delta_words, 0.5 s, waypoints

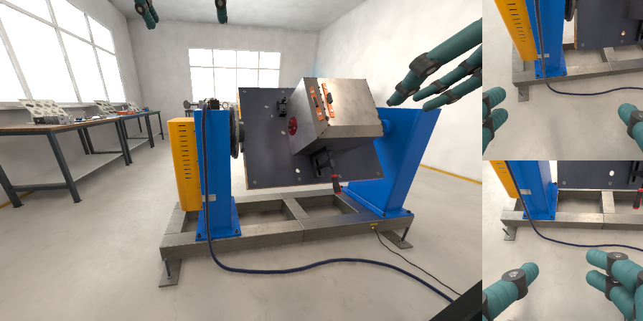R 263 -9 260, -17 75 64, 97 0 25, 46, tips 0 -32 146, 12 31 147, -12 31 147. L -97 -146 350, 4 76 65, 100 -2 -4, 109, tips 0 64 146, 12 -63 147, -12 -62 147. Base. Head 0 20. Camera 1066, 0 34 94, 100 0 0

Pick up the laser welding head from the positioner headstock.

R down 1 away 1 tipaway 0 open 1t500500500i500500500m500499500 L down 1 away 1 tipaway 0 open 1t500500500i500500500m500500500 B661496522
